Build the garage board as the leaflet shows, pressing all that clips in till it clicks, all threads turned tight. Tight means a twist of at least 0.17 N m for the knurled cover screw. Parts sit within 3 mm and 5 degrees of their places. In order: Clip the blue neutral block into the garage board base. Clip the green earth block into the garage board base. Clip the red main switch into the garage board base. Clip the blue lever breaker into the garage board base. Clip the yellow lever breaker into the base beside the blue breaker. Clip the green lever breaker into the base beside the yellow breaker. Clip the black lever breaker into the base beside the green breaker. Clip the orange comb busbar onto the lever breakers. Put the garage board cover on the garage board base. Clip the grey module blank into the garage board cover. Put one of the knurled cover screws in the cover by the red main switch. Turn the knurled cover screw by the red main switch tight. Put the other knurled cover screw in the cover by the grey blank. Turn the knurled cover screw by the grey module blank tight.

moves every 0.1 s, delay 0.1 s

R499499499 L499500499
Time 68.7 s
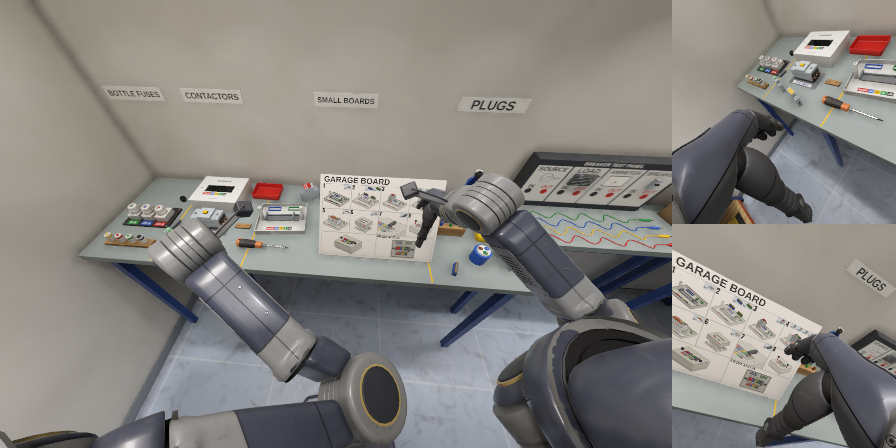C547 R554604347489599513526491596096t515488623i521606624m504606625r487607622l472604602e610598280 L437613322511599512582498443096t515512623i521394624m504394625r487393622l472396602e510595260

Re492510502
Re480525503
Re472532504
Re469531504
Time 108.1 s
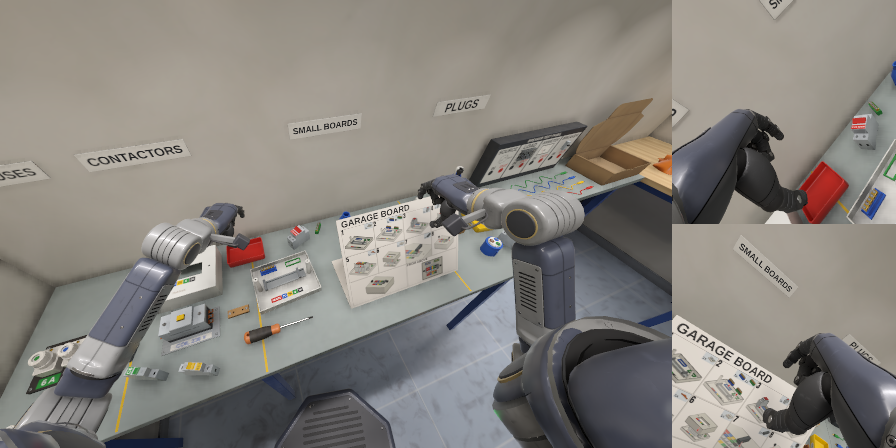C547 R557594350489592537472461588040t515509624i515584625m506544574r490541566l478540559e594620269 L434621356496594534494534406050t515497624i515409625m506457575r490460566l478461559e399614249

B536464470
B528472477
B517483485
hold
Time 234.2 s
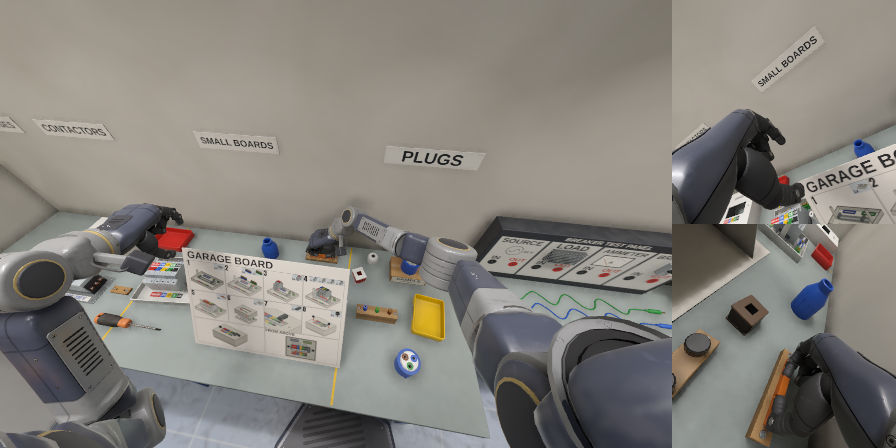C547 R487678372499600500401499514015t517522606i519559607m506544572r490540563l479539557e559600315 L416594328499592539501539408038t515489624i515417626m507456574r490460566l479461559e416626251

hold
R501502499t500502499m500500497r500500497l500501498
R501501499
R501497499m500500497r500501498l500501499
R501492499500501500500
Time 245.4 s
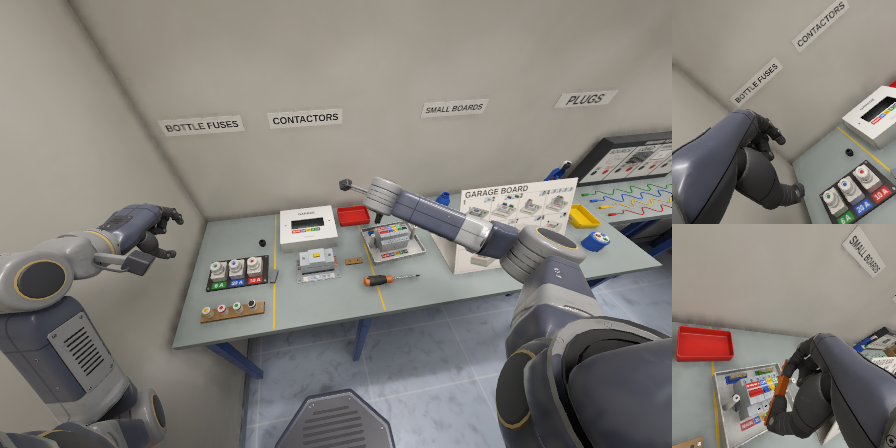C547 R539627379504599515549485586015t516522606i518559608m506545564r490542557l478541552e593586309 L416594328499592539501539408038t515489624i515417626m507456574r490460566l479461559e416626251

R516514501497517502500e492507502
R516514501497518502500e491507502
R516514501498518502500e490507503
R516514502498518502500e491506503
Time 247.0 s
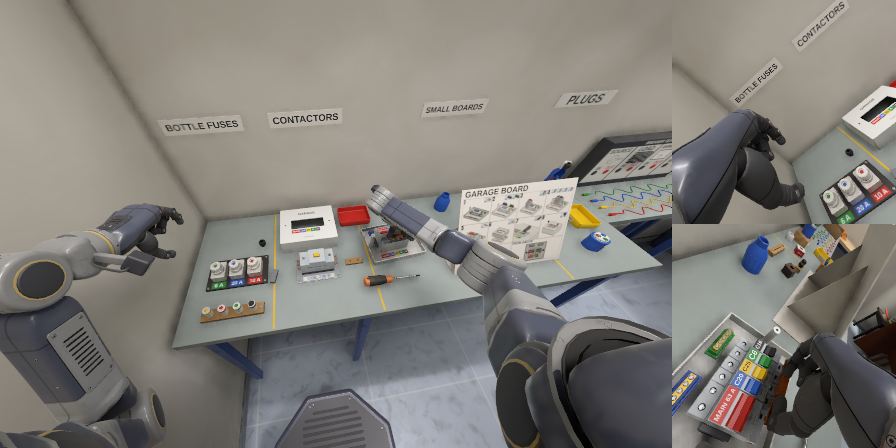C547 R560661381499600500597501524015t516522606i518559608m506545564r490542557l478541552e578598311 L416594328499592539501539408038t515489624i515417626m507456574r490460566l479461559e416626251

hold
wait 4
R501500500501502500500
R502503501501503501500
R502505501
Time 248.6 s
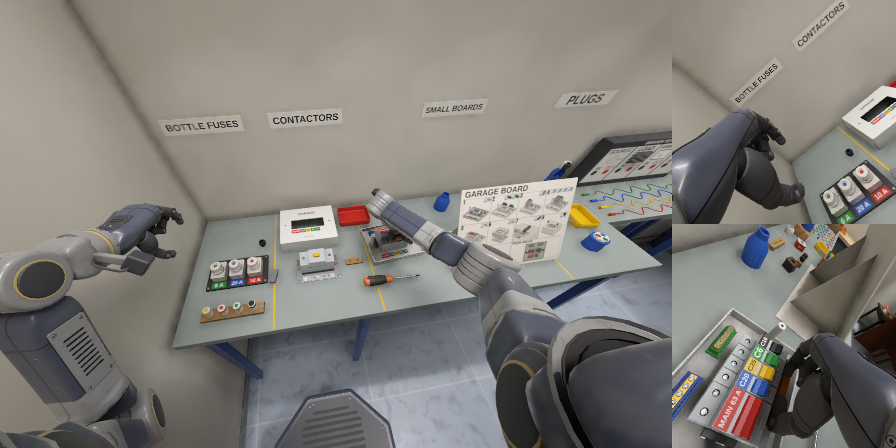C547 R560665382498600501598502522015t515522606i518559607m506545564r490542557l478541552e576600310 L416594328499592539501539408038t515489624i515417626m507456574r490460566l479461559e416626251

Rt501506499i502491496m500500501r500500501
R500501499t502511497i503487492
R500505498t501514495i503484490m500500499r500501500
R500509498r500501498l500501499
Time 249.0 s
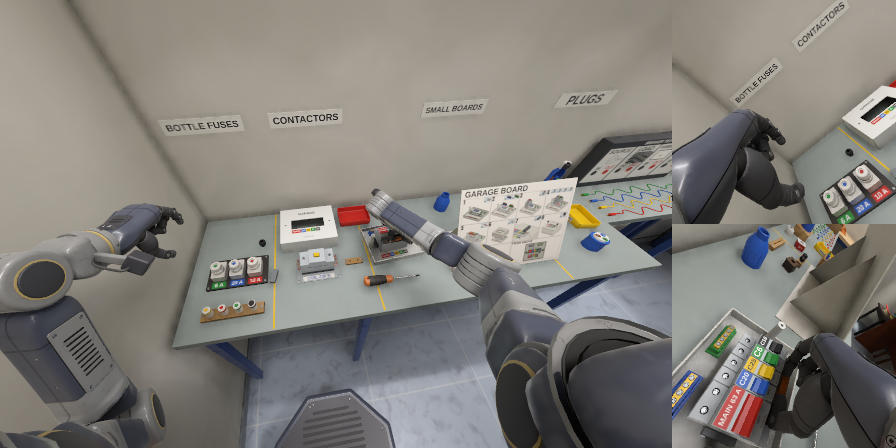C547 R560665382498600501598502522013t517524608i520560608m506545565r490542558l478541553e576600311 L416594328499592539501539408038t515489624i515417626m507456574r490460566l479461559e416626251

R500513498
R501516498t501511495
R501518497t502512494i502482491m500500499l500500499
R501520497
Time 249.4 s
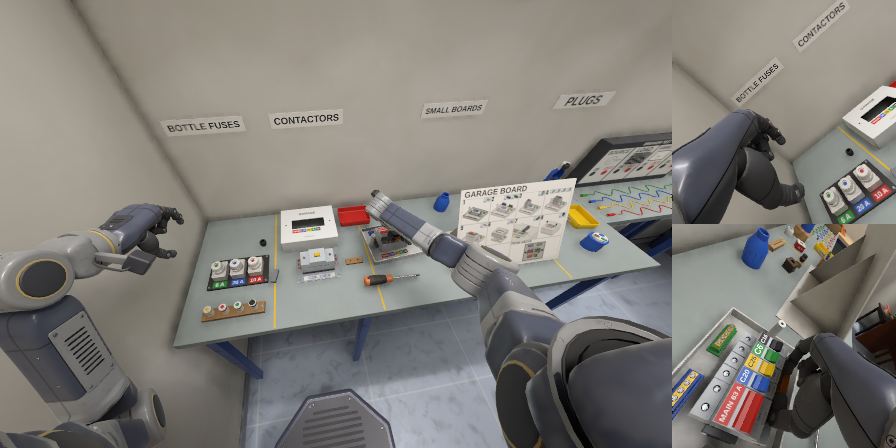C547 R560666383499600502598501522013t516526607i519562607m507545564r490543556l478542551e576600312 L416595329500592539501539408038t515489624i515417626m507456574r490460566l479461559e417626252

hold
hold
R502513498
R503506499
R503501500
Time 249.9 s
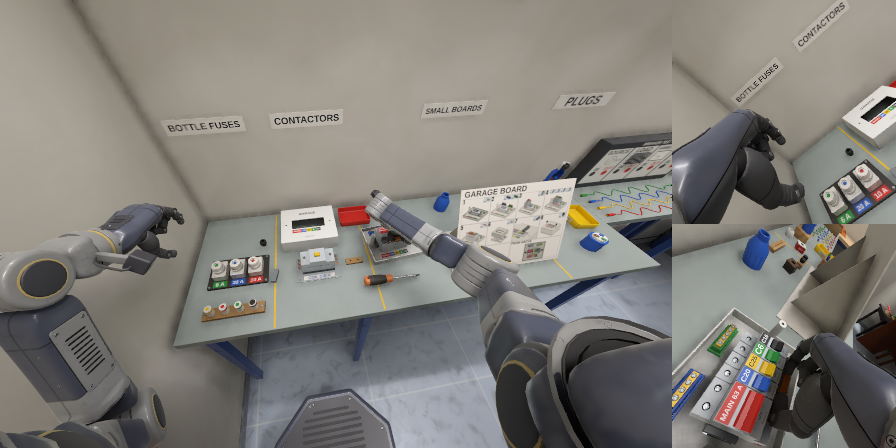C547 R560666383499600502597501522013t516526607i518562607m507545563r490543556l478542551e576601312 L416595329500592539501539408038t515489624i515417626m507456574r490460566l479461559e417626252

R503496501
R503495501
R503495500
R502495498
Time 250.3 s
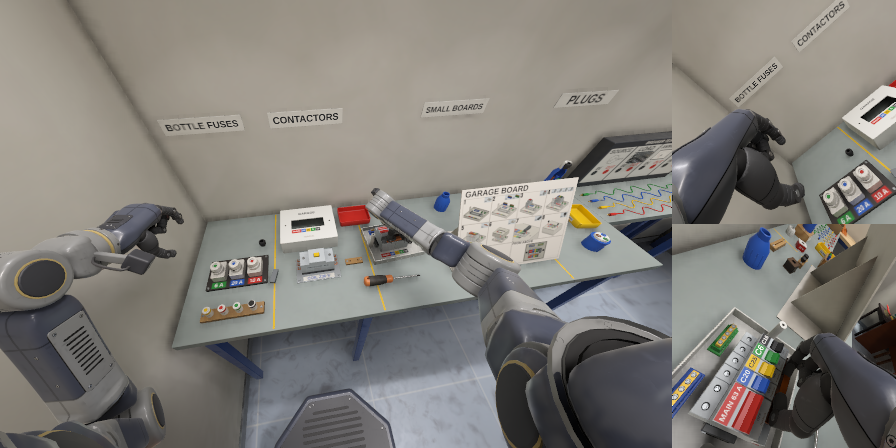C547 R560665382498600501598502522013t516525608i518561609m507545563r490543556l478542551e576600310 L416594328499592539501539408038t515489624i515417626m507456574r490460566l479461559e416626251

hold
hold
hold
R500498499t501510496i503486492e499495503 L498504500499502502500t500505500i500495500
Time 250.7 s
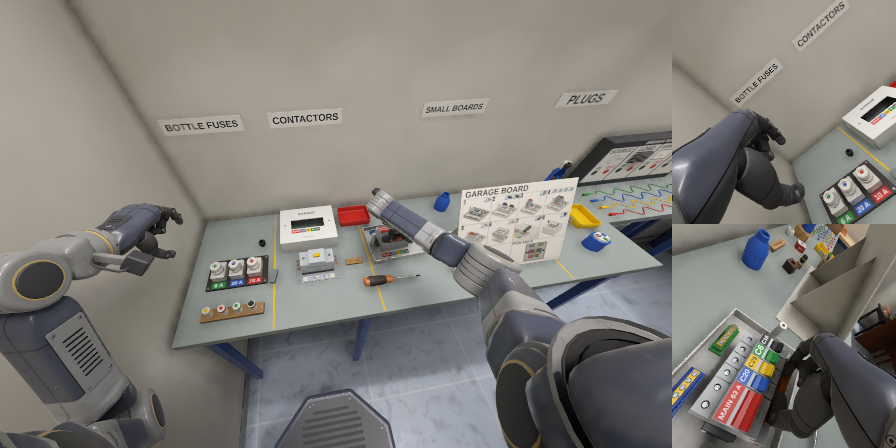C547 R560665382498600501598501522012t516526609i518561610m507545563r490543556l478542551e576600310 L416594328499592539501539408038t515489624i515417626m507456574r490460566l479461559e416626250

R500499499t500503498i501495497 L496508503498505505500
Rt499499500i499501500 L493513505497508507500
R499497499t499497500i499502500 L490517507497510509500
R500489499t499496500i499503500 L490518508497510510500
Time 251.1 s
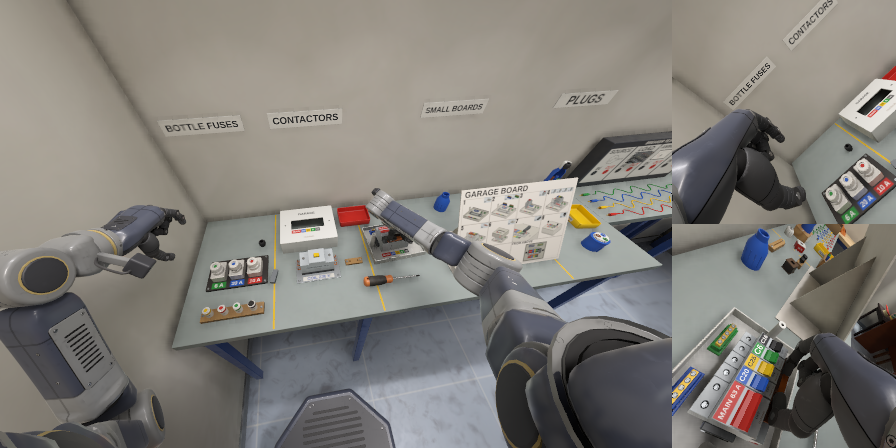C547 R560665382498600501598501522013t517525609i518562610m507545563r490543556l478542551e576599310 L414598329496593536492536407044t515494624i515413626m507456574r490460566l479461559e416626250

R500479499500500500500t500495500i500504499 L491517507496510509500
R501468498501499500500t499493498i498511498m500499505r500499502l501498504 L493513505497508507500
R500459496502496499500t500497498m500498507r500498506l500499503 L495509504498505505500
R500458492503491498500t501501498i499506499m500498507r500499504l501498506e520488498 L498504501499503503500
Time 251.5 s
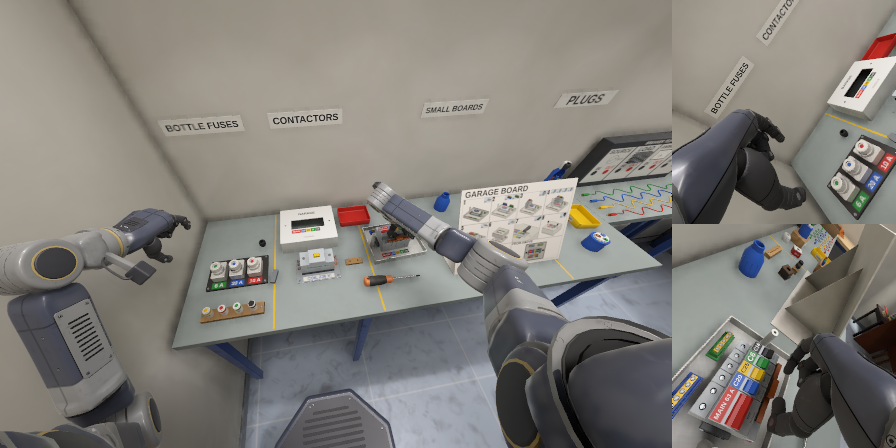C547 R560656382498600502597501522022t516519609i517568609m507544564r490543557l478541552e579597311 L409605333489594532474529408045t515494624i515413626m507456574r490460566l479461559e415626249

R499461489505487497500m500500506l500499503 L500501499
R499470487506485496500m500501504r500500502l500500503
R498477487506484496500i500499500m500501503l500500502
R498482487506483496500r500500502
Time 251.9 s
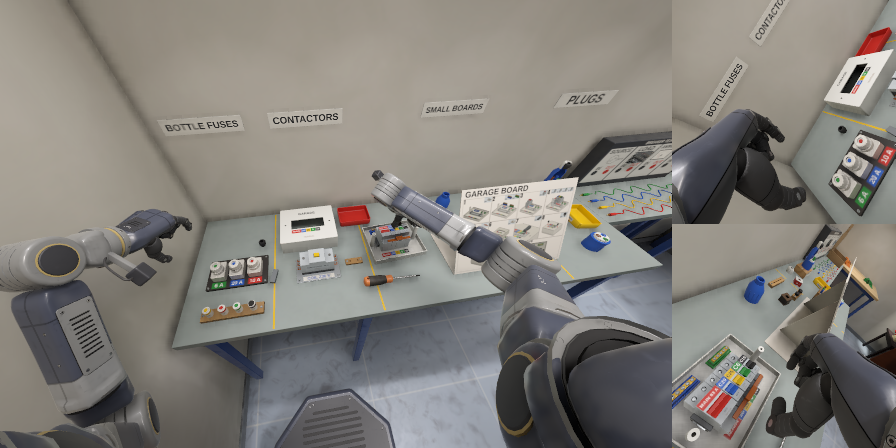C547 R560640379502600509592495539024t517520607i516574608m507543572r490541561l478539557e589593308 L409606333487594532471527408045t515494624i515413626m507456574r490460566l479461559e415626249

R499483487506483496500r500500502
R499483487506484497500r500500502l501500501e521493486
R499482487505484497500r500500502l501500501
R498482487505483497500
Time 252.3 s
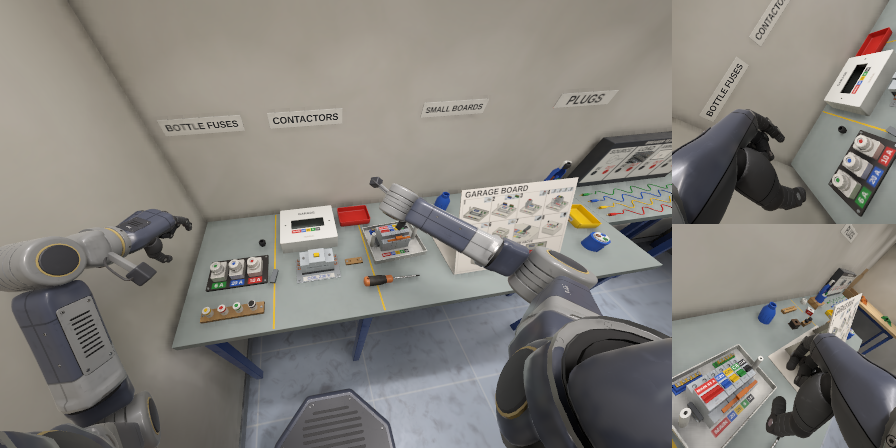C547 R559632374504598519579485560023t517520607i516573608m507543574r490541564l478539558e599592301 L409606334487594532471527408045t515494624i515413626m507456574r490460566l479461559e415626249

R498482487505483497500r500499501
R499482487505483496500r500499501
R499482487505483496500e520488481
R499482486504483497500e520486479
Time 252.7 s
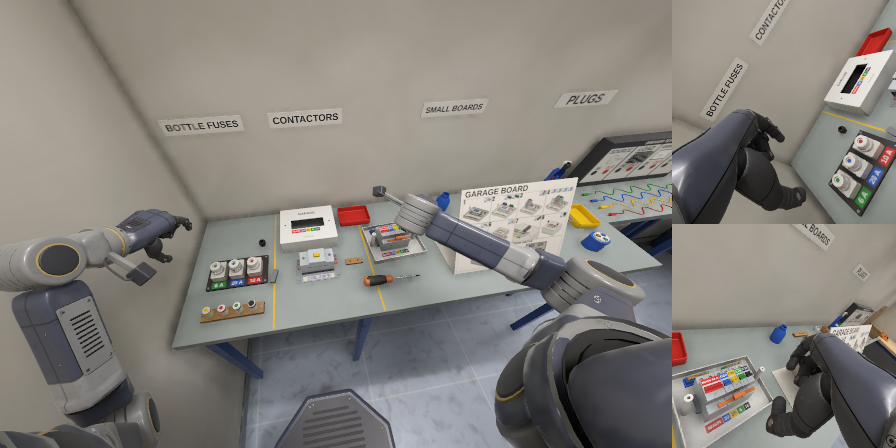C547 R558624369504596528560476576023t517520607i516573608m507543574r490540565l479539559e608589293 L409606334487594532471527408045t515494624i515413626m507456574r490460566l479461559e415626249

R499481486504483497500e519487477
R499481487504483497500e519486476
R499481487503483497500
R499480486502483497500 L500499499
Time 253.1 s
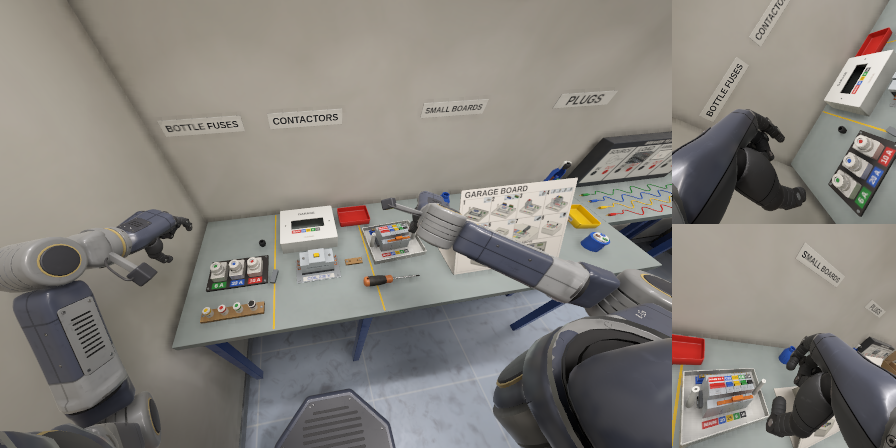C547 R558616364500594534537468587023t517520607i516573608m507543574r490540566l479539559e616583283 L409607334487594532471527408045t515494624i515413626m507456574r490460566l479461559e415626249

R499480486502483497500
R499480487502482497500e514477473
R499480487502482497500e512474473
R499480486502483497500e510472473
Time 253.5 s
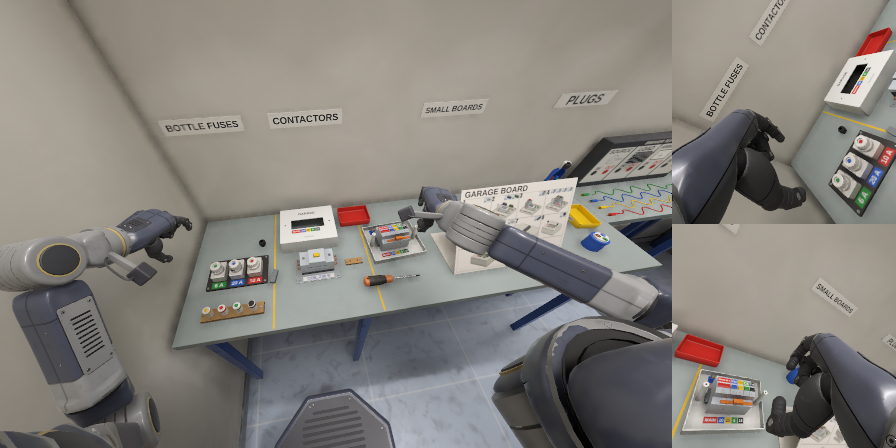C547 R557607358496593537511464593023t517520607i516573608m507543574r490540566l479539559e623574272 L409606334487594532471527408045t515494624i515413626m507456574r490460566l479461559e415626250

R498480486502483497500
R499481487501483497500
R499483489501485497500
R499487492501489498500
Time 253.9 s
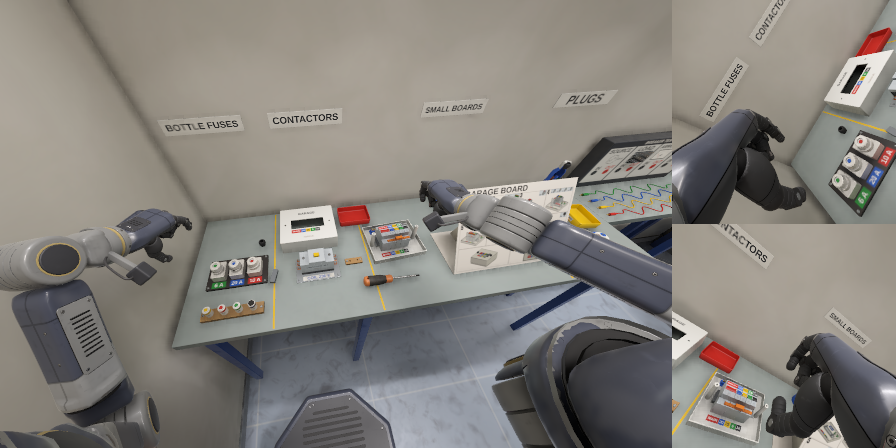C547 R556599353491592537485462591023t517520607i516573608m507543574r490540566l479539559e627561260 L409606334487594532471527408045t515494624i515413626m507456574r490460566l479461559e415626250

R499491494501492499500
R500495496
hold
hold
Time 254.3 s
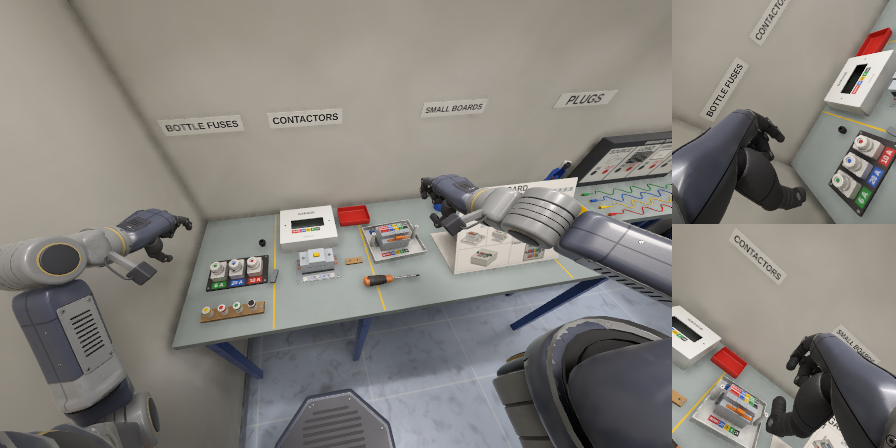C547 R556595350489592537473461588023t517520607i516573608m507543574r490540566l479539559e627552254 L409606334487594532471527408045t515494624i515413626m507456574r490460566l479461559e415626250

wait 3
L499500499
hold
R500500499
hold
hold
L500499499 B501497499
B504490494
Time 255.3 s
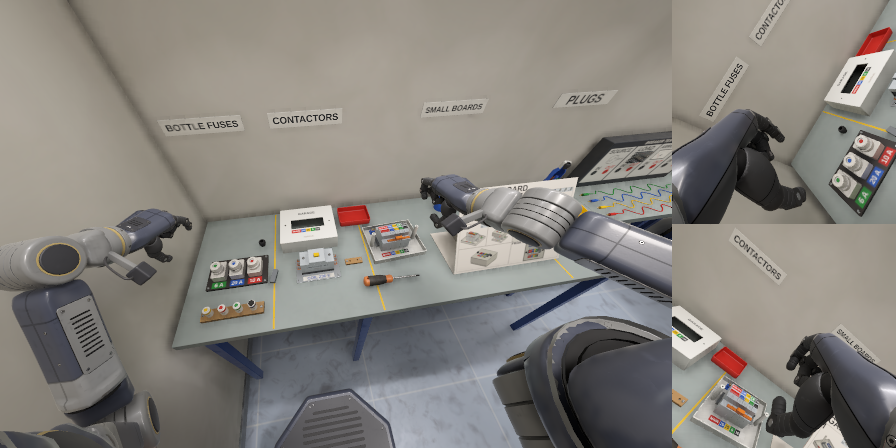C547 R556595350488592537473461588023t517520607i516573608m507543574r490540566l479539559e627553254 L408606334487594532471527408045t515494624i515413626m507456574r490460566l479461559e415626250

B508479487
B512467481
B516457475
B519450471
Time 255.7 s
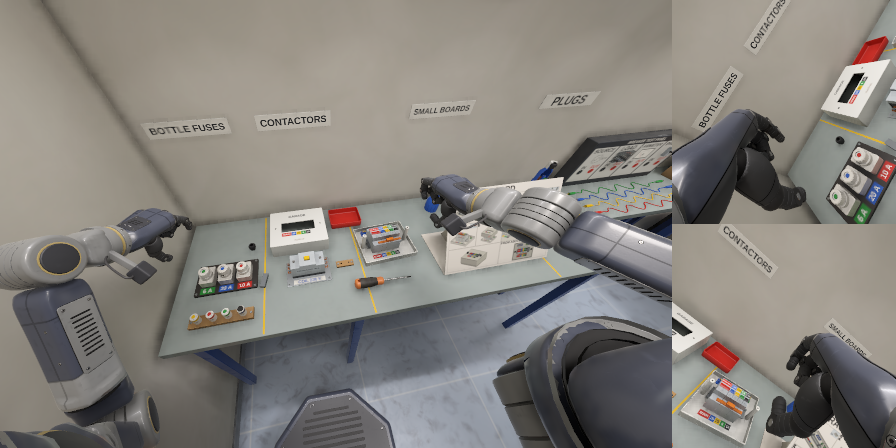C547 R557594351489592537473461588023t517520607i516573608m507543574r490540566l479539559e629553255 L409607335488594532471527408045t515494624i515413626m507456574r490460566l479461559e417626251

B521445467
B521441466
B521440465
B521441465
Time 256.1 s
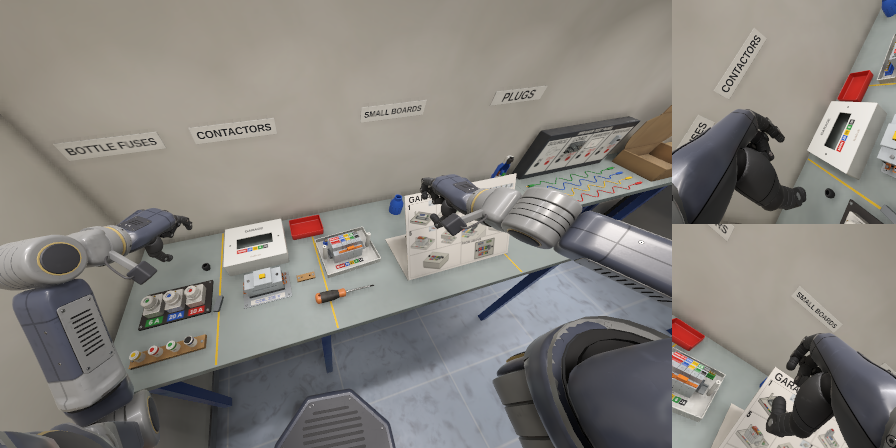C547 R556595350488592537473461588023t517520607i516573608m507543574r490540566l479539559e627553254 L409606334487594532471527408045t515494624i515413626m507456574r490460566l479461559e415626249

R500499497 B521444466
B519449470
B516457474
B513466479
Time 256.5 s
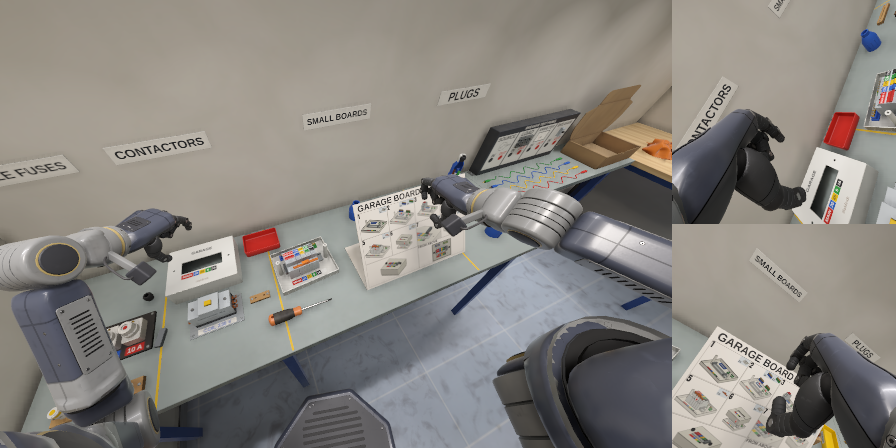C547 R556595350488592537473461588023t517520607i516573608m507543574r490540566l479539559e628553253 L408606334487594531471527408045t515494624i515413626m507456574r490460566l479461559e416626251

B509475485
B505486492
hold
hold
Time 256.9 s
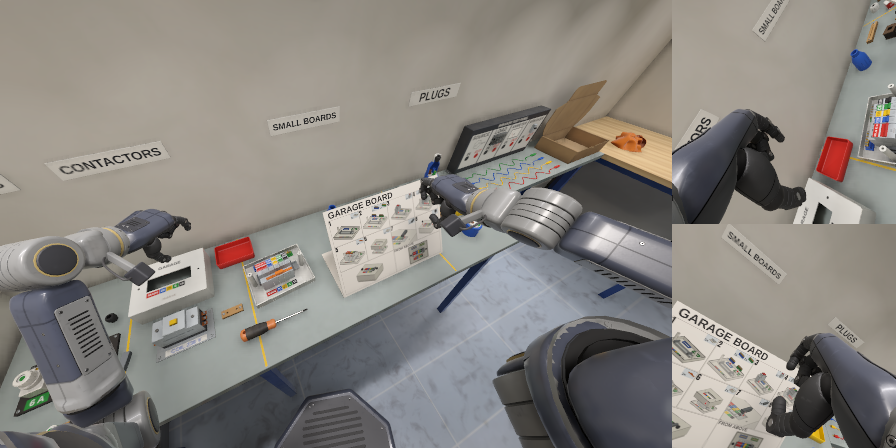C547 R555595350488592537473461588023t517520607i516573608m507543574r490540566l479539559e625553253 L408606333487594531471527408045t515494624i515413626m507456574r490460566l479461559e413626249

hold
hold
hold
hold
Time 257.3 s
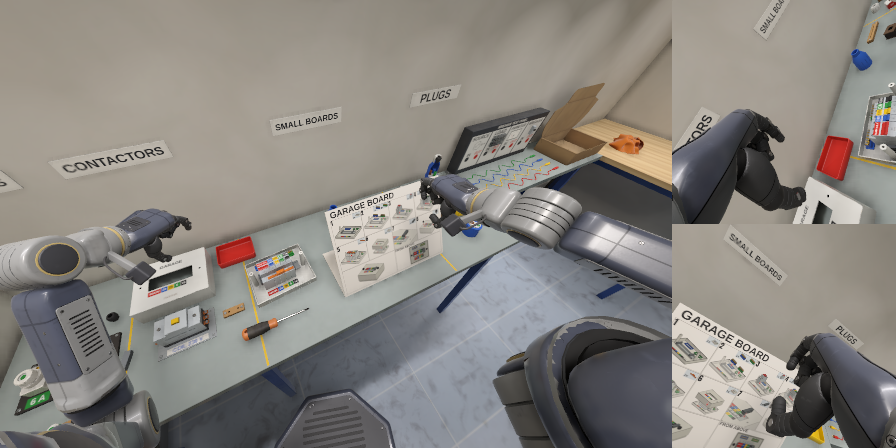C547 R556595350489592537473461588023t517520607i516573608m507543574r490540566l479539559e628553255 L409606334487594532471527408045t515494624i515413626m507456574r490460566l479461559e416626250

hold
hold
hold
hold
